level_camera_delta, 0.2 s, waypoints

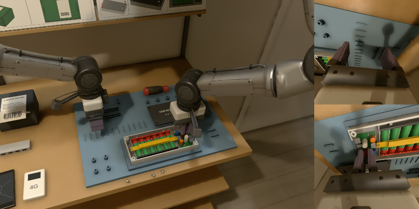R 113 624 545, 0 100 0, -95 0 -32, 10. L -172 608 567, 0 100 0, -32 0 95, 82. Base. Camera 688, 3 69 72, 100 -4 0

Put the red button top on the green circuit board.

R500507499500501500490 L500500500500499500500 B499499500
